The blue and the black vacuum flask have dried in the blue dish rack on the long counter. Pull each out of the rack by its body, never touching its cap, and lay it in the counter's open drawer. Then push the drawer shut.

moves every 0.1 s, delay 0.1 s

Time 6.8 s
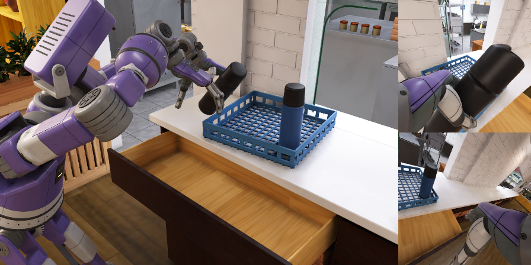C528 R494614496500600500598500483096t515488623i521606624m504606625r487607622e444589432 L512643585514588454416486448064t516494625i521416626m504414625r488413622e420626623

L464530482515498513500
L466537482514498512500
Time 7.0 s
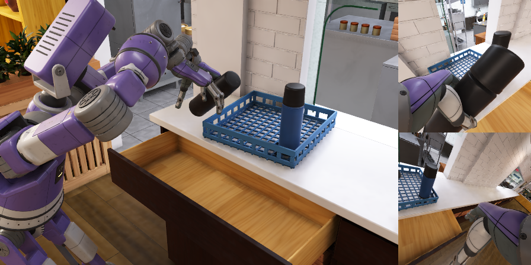C528 R494614496500600500598500483096t515488623i521606624m504606625r487607622e444589432 L504648582506593464418484445064t516494625i521416626m504414625r488413622e420626623

L468542482513498511500
L471545483512498510500
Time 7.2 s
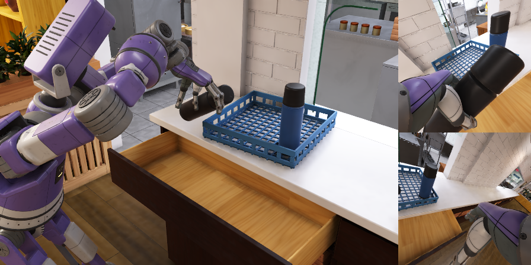C528 R494614496500600500598500483096t515488623i521606624m504606625r487607622e444589432 L496657578500597474420484442064t516494625i521416626m504414625r488413622e420627623

L474547485512499509500
L477549487511499509500
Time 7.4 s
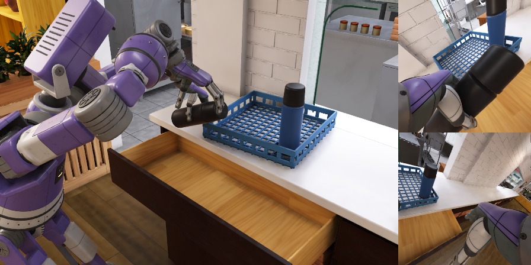C528 R494614496500600500598500483096t515488623i521606624m504606625r487607622e444589432 L491664576495598481422484439064t516494625i521416626m504414625r488413622e421629622

L480551489510498509500
L483553491510498508500
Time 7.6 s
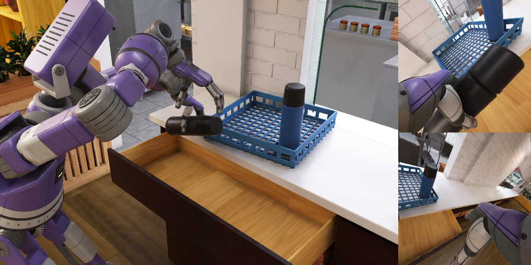C528 R494614496500600500598500483096t515488623i521606624m504606625r487607622e444589432 L485678573487599491424484437064t516494625i521416626m504414625r488413622e426636620

L485555493510499508500t498472497i500510500
L488555496509499507500e511527489
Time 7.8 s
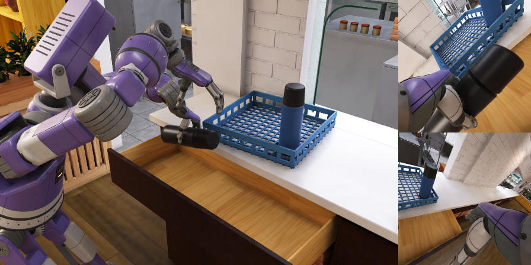C528 R494614496500600500598500483096t515488623i521606624m504606625r487607622e444589432 L481689572482598498426485435064t516494625i521416626m504414625r488413622e428643618

L490554498508499506500
L493549499507499505500
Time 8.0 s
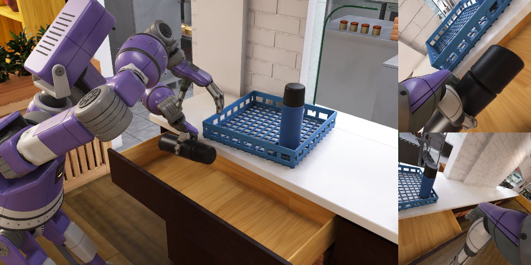C528 R494614496500600500598500483096t515488623i521606624m504606625r487607622e444589432 L479701571477597504427485433065t516494625i521415626m504414625r488413622e430648615

L495542499505499504500
L497534500503499503500
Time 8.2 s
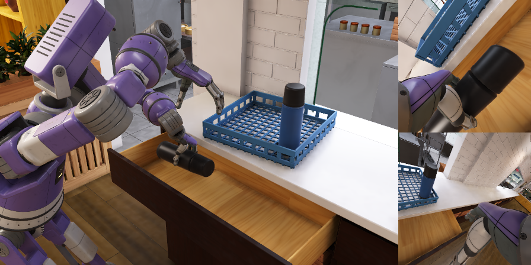C528 R494614496500600500598500483096t515488623i521606624m504606625r487607622e444589432 L478709571474596508428486432065t516494625i521415626m504414625r488413622e431651614

L499524500502500501500
L499516500
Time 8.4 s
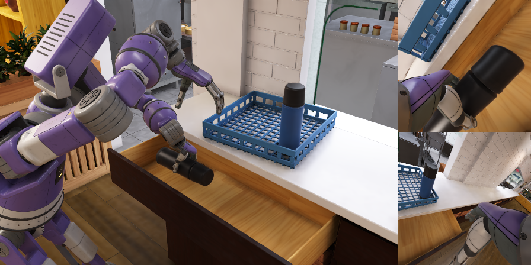C528 R494614496500600500598500483096t515488623i521606624m504606625r487607622e444589432 L477717571472595510429486431065t516494625i521415626m504414625r488413622e431655612

hold
hold
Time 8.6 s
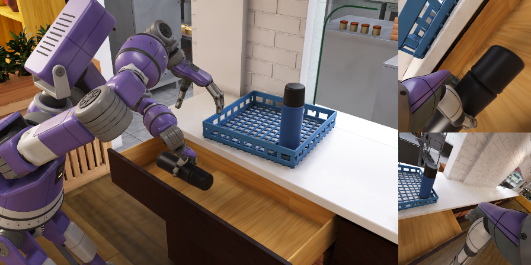C528 R494614496500600500598500483096t515488623i521606624m504606625r487607622e444589432 L477721572471595511429486431065t516494625i521415626m504414625r488413622e431657611

hold
hold
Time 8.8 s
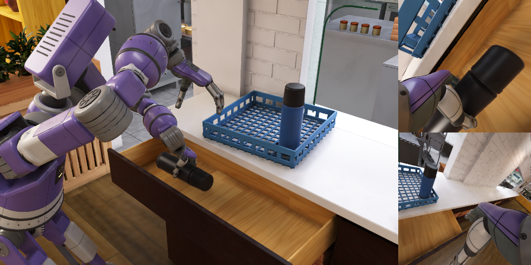C528 R494614496500600500598500483096t515488623i521606624m504606625r487607622e444589432 L477721572472595511429487431065t516494625i521415626m504414625r488413622e431657611

L501509500
L501520500
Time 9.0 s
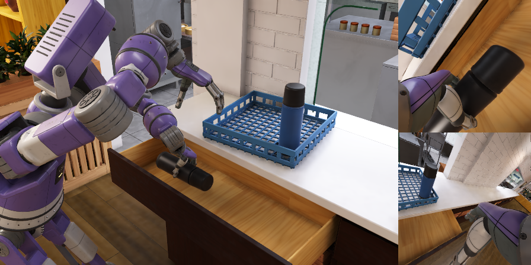C528 R494614496500600500598500483096t515488623i521606624m504606625r487607622e444589432 L477721572472595511429487431065t516494625i521416626m504414625r488413622e431657611

L501526501
L502526501
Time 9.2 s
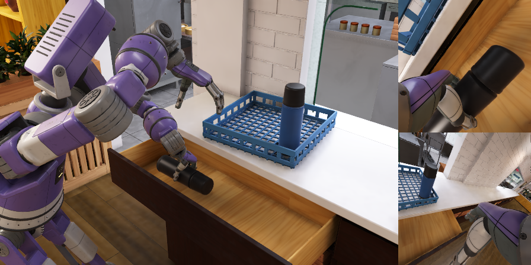C528 R494614496500600500598500483096t515488623i521606624m504606625r487607622e444589432 L477727572471595511429486431065t516494625i521415626m504414625r488413622e431659610

L502524500t497472497
L501521500
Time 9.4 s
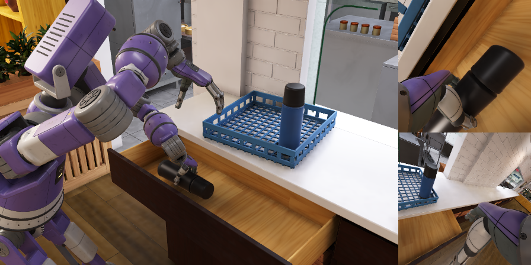C528 R494614496500600500598500483096t515488623i521606624m504606625r487607622e444589432 L477734572471595511429486431065t516494625i521415626m504414625r488413622e431663608

L501517500499499500500e501504496
L501514501
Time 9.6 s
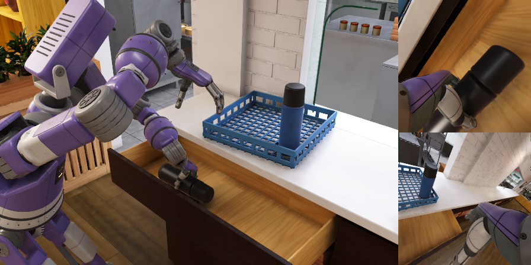C528 R494614496500600500598500483096t515488623i521606624m504606625r487607622e444589432 L477737572471595511429486431065t516494625i521416626m504414625r488413622e430664608

L501510501
L500507500
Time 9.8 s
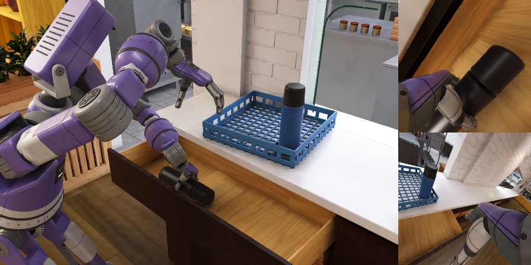C528 R494614496500600500598500483096t515488623i521606624m504606625r487607622e444589432 L478740572471595510429486431065t515494625i521416626m504414625r488413622e431664607

hold
L500501500
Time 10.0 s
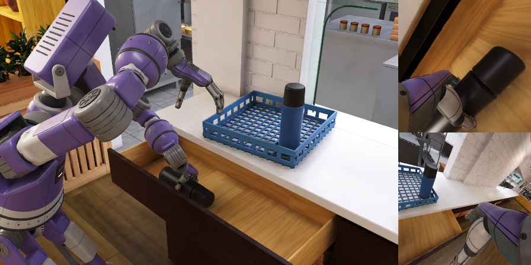C528 R494614496500600500598500483096t515488623i521606624m504606625r487607622e444589432 L478741572471595510429486431064t515494625i521416626m504414625r488413622e431665607

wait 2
L499501500t499486500i500505500m500505500r500503500
L499500500t501500500i500501500m500501500r500501500
L499499500t500501500i500499500m500499500r500499500
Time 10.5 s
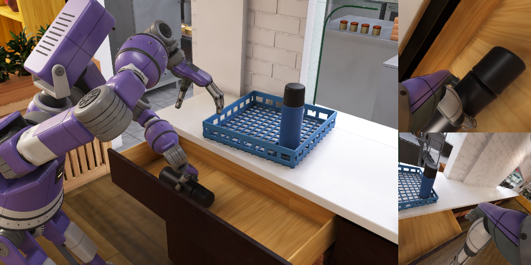C528 R494614496500600500598500483096t515488623i521606624m504606625r487607622e444589432 L478741572471595510429486431065t515494625i521415626m504413625r488413622e431665607

Lt500501500i500498500m500498500r500498500
L500498500t499501500i500497500m500497500r500497500
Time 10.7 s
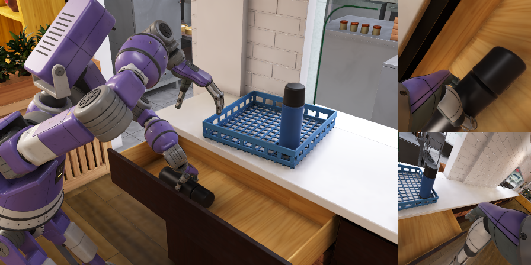C528 R494614496500600500598500483096t515488623i521606624m504606625r487607622e444589432 L478741572471595510429486431068t516496625i521415626m504413625r488412622e431665607

L500497500t499502500i500497500m500497500r500497500
L500497500t499508500i500490500m500491500r500491500
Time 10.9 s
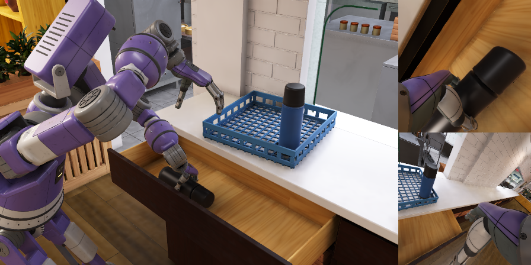C528 R494614496500600500598500483096t515488623i521606624m504606625r487607622e444589432 L478741572471595510429486431070t516497625i521413626m504411625r488411622e431665607

L500496500t500511499i500486499m500487500r500490500
L500490500r500491500
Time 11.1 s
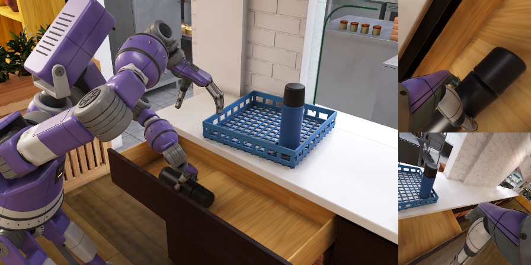C528 R494614496500600500598500483096t515488623i521606624m504606625r487607622e444589432 L478740572471595510429486431076t515499625i521410626m504408625r488408622e431665607

L501481499500500499500r500494500
L502471497499500498500t500502500
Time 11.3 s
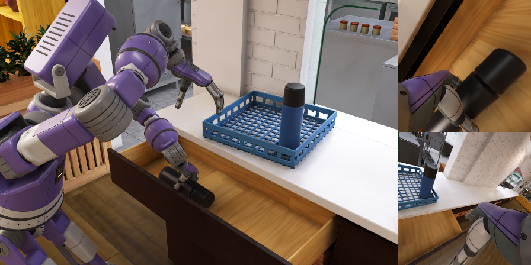C528 R494614496500600500598500483096t515488623i521606624m504606625r487607622e444589432 L478737572471595510429486431094t515507624i521399625m504398625r488400622e431663608

L502463495498499497500
L505454491497498494500
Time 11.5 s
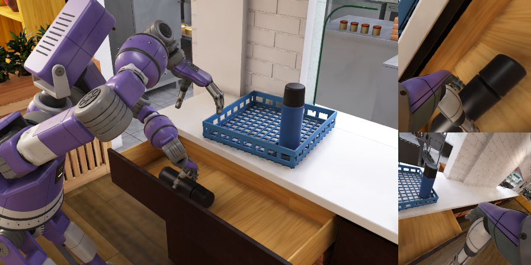C528 R494614496500600500598500483096t515488623i521606624m504606625r487607622e444589432 L478733571473596509429486431096t515508624i521398625m504398625r488398622e431662609

L507451487496498490500
L510451483494498487500e504485506
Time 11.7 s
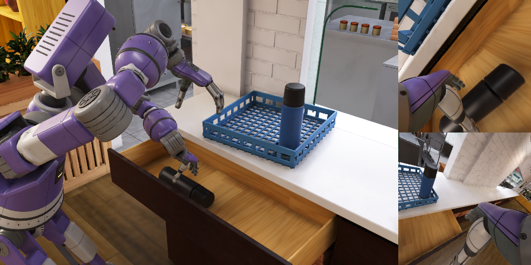C528 R494614496500600500598500483096t515488623i521606624m504606625r487607622e444589432 L479723570477597507429488430096t515509624i521398625m504398625r488397622e431659610

L513454481492497486500e505487504
L516457482491496485500e505490502
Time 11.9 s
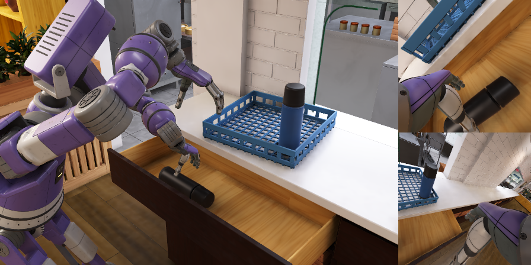C528 R494614496500600500598500483096t515488623i521606624m504606625r487607622e444589432 L481713566486599503429492430096t515509624i521398625m504398625r488397622e431656612

L518459484491496484500
L519460487491497484500
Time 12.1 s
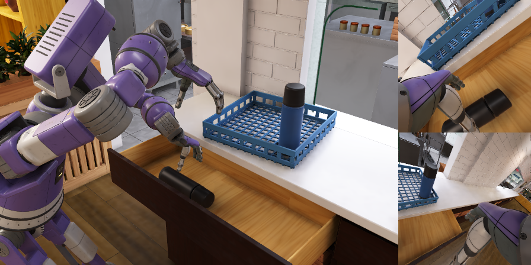C528 R494614496500600500598500483096t515488623i521606624m504606625r487607622e444589432 L485703562497600496431495428096t515509624i521398625m504398625r488397622e433653612

L521460490491497484500
L523460492491497484500
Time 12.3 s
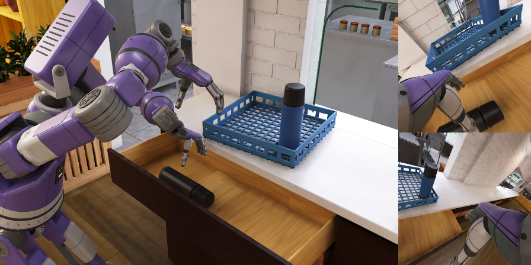C528 R494614496500600500598500483096t515488623i521606624m504606625r487607622e444589432 L491693558512599488432499426096t515509624i521398625m504398625r488397622e433651612

L524460494491497483500
L523463496491496484500
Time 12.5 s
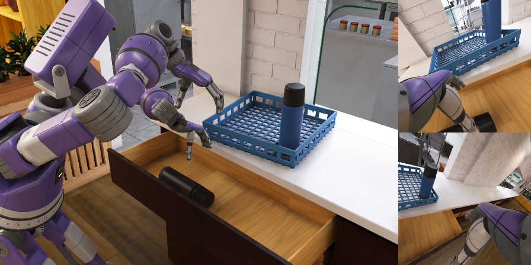C528 R494614496500600500598500483096t515488623i521606624m504606625r487607622e444589432 L495686556521596483434501425096t515509624i521398625m504398625r488397622e434651612

L523466496490496484500
L524468497490497484500
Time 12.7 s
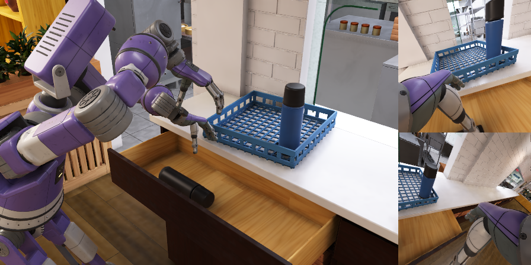C528 R494614496500600500598500483096t515488623i521606624m504606625r487607622e444589432 L500678555532592477436504423096t515509624i521398625m504398625r488397622e434650613

L525472499490497484500e499495502
L528476502490496484500e499497502
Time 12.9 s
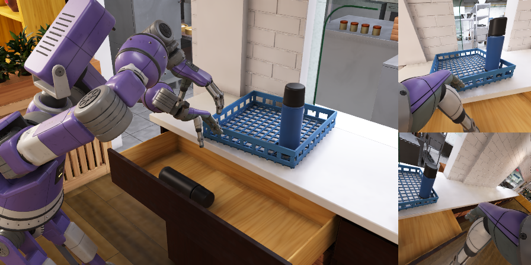C528 R494614496500600500598500483096t515488623i521606624m504606625r487607622e444589432 L505671554543586472438505422096t515509624i521398625m504398625r488397622e434649613

L530481504490496484500e498500501
L532488508490496484500
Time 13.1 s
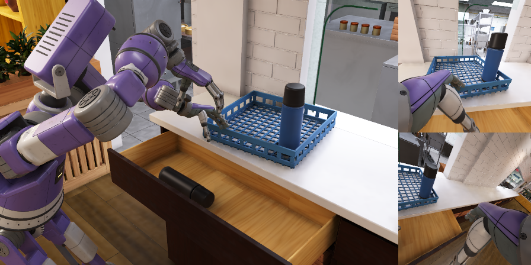C528 R494614496500600500598500483096t515488623i521606624m504606625r487607622e444589432 L512665554554578467441506419096t515509624i521398625m504398625r488397622e434648613

L534492512490496484500
L535496514489496484500
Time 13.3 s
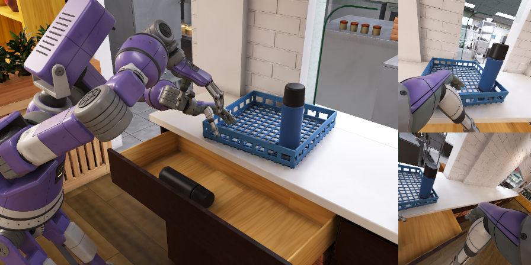C528 R494614496500600500598500483096t515488623i521606624m504606625r487607622e444589432 L519662555563569463444507417096t515509624i521398625m504398625r488397622e434649613

L536496515489497484500
L536498516489497485500
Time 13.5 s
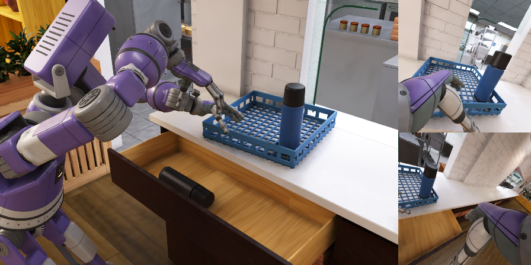C528 R494614496500600500598500483096t515488623i521606624m504606625r487607622e444589432 L528660559573555459448506415096t515509624i521398625m504398625r488397622e433652613

L536498516489496485500e503513493
L535499515489496485500
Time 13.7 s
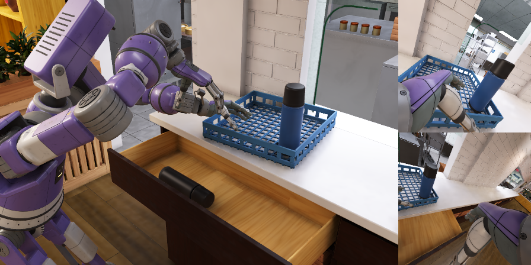C528 R494614496500600500598500483096t515488623i521606624m504606625r487607622e444589432 L537659562579544457450505413096t515509624i521398625m504398625r488397622e433654611

L534499513490497485500
L531500511491497487500
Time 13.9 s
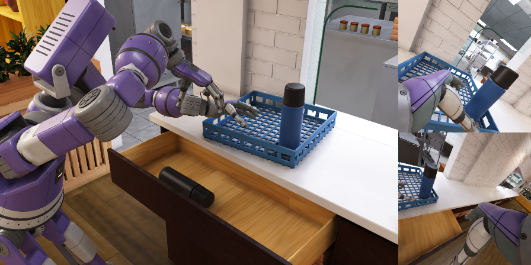C528 R494614496500600500598500483096t515488623i521606624m504606625r487607622e444589432 L542658564583535456452503412096t515509624i521398625m504398625r488397622e434656610

L527500509492497490500
L522500505495498493500e509520481
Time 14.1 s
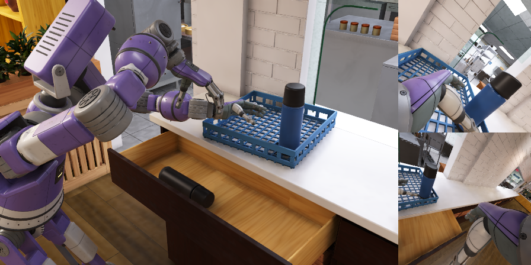C528 R494614496500600500598500483096t515488623i521606624m504606625r487607622e444589432 L551657567587522456454501411096t515509624i521398625m504398625r488397622e437662605

L517500502497498495500
L509502500498499497500
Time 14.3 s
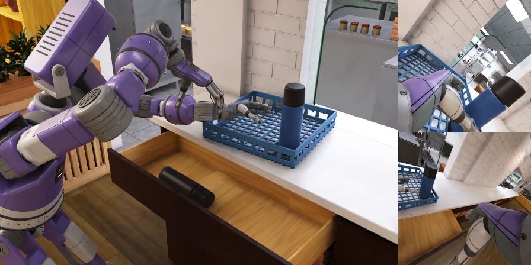C528 R494614496500600500598500483096t515488623i521606624m504606625r487607622e444589432 L555657568588516456455501411096t515509624i521398625m504398625r488397622e438666601

L503500500
hold
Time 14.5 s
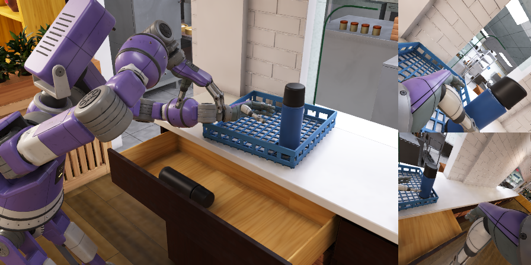C528 R494614496500600500598500483096t515488623i521606624m504606625r487607622e444589432 L557657568589514456456500410096t515509624i521398625m504398625r488397622e439666600

L500500501
L502500500
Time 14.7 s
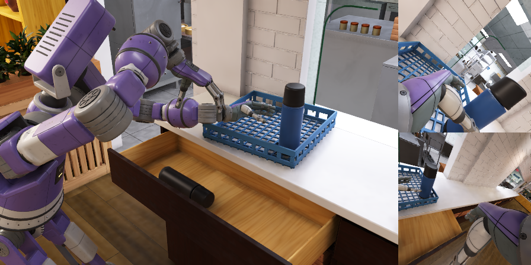C528 R494614496500600500598500483096t515488623i521606624m504606625r487607622e444589432 L557657568589514456456500410096t515509624i521398625m504398625r488397622e439666600

L511501496
L522503491
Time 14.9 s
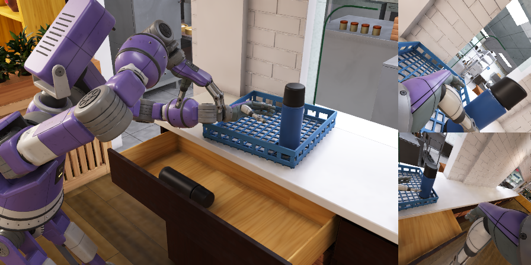C528 R494614496500600500598500483096t515488623i521606624m504606625r487607622e444589432 L557657568589514456456500410096t515509624i521398625m504398625r488397622e439666600

L530505486
L533505484
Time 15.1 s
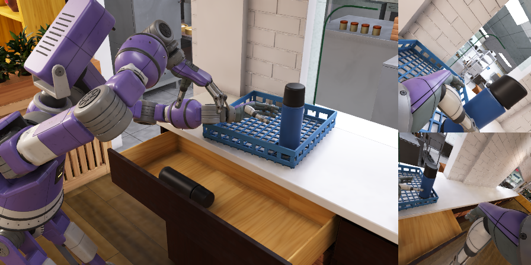C528 R494614496500600500598500483096t515488623i521606624m504606625r487607622e444589432 L561658566589514456456500410096t515509624i521398625m504398625r488397622e442667596

L530504485500499500500e524497472
L527504487
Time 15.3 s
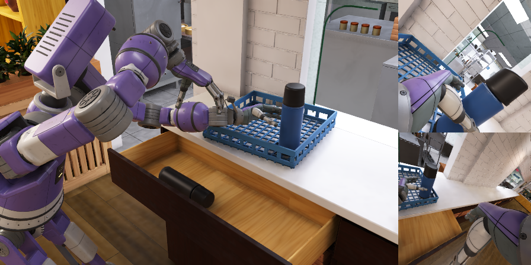C528 R494614496500600500598500483096t515488623i521606624m504606625r487607622e444589432 L568659563589514456456500410096t515509624i521398625m504398625r488397622e447668590

L521503490
L515503492500500501500
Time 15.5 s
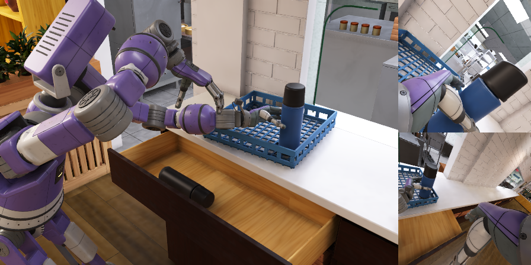C528 R494614496500600500598500483096t515488623i521606624m504606625r487607622e444589432 L574659560589514457456500410096t515509624i521398625m504398625r488397622e452667584

L508501496
L503500498
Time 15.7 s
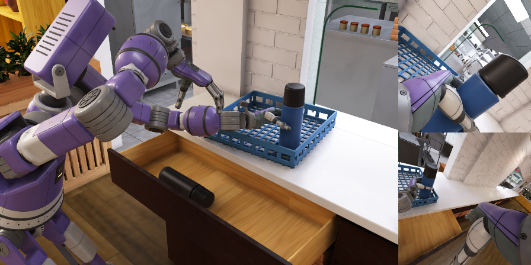C528 R494614496500600500598500483096t515488623i521606624m504606625r487607622e444589432 L577660559589514457456500410096t515509624i521398625m504398625r488397622e455666581

hold
hold
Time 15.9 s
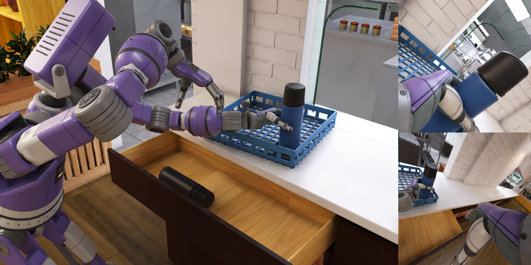C528 R494614496500600500598500483096t515488623i521606624m504606625r487607622e444589432 L578660558589514457456500410096t515509624i521398625m504398625r488397622e455666580

Lt500497500i500504500m500503500r500502500
Lt500491500i500509500m500509500r500508500
Lt500488500i500513500m500512500r500511500
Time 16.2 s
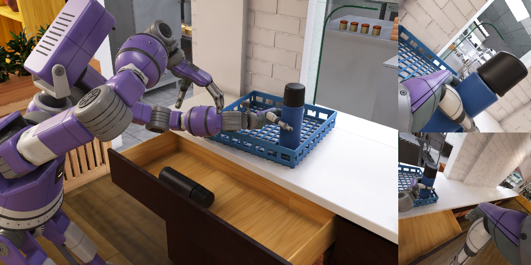C528 R494614496500600500598500483096t515488623i521606624m504606625r487607622e444589432 L578660558589514457456500410095t515508624i521399625m504398625r488398622e455666580

Lt500489500i500512500m500512500r500511500
Lt500488500i500512500m500512500r500511500
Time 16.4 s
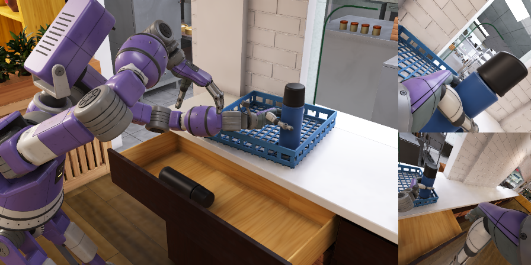C528 R494614496500600500598500483096t515488623i521606624m504606625r487607622e444589432 L578660558589514457456500410079t515500624i521407625m504405625r488404622e455666580

Lt500488500i500506500m500512500r500512500
Lt500493500i500503500m499500500r500506500
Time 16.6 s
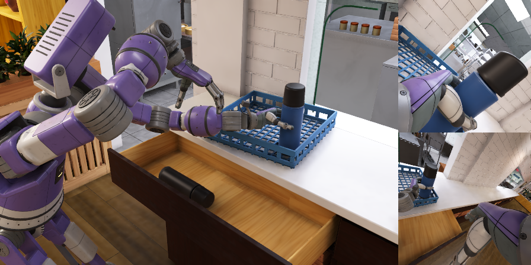C528 R494614496500600500598500483096t515488623i521606624m504606625r487607622e444589432 L578660558589514457456500410068t515495624i521413625m504412625r488411622e455666580

Lt501480499i499508500m500501500r500501500
Lt502468496i499514499m500503499r500503500
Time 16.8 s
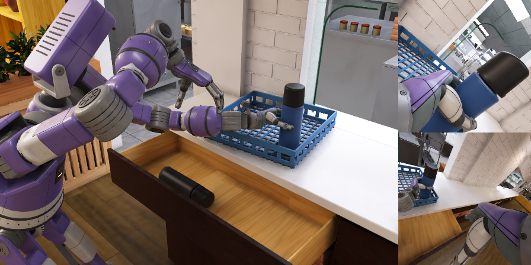C528 R494614496500600500598500483096t515488623i521606624m504606625r487607622e444589432 L578660558589514457456500410067t515496624i521415625m504414625r487414622e455666580

Lt502466496i499515499m500506499
L500499500t502467495i500519498m500510499
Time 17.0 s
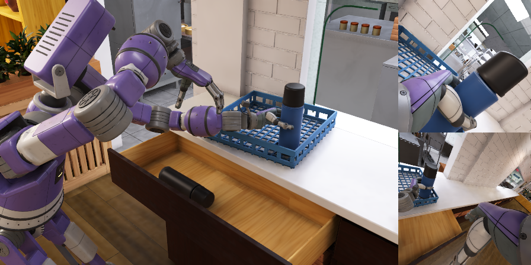C528 R494614496500600500598500483096t515488623i521606624m504606625r487607622e444589432 L578660558589514457456500410065t515493624i521415625m504413625r487412622e455666580

L500494500t501467495
L500487500
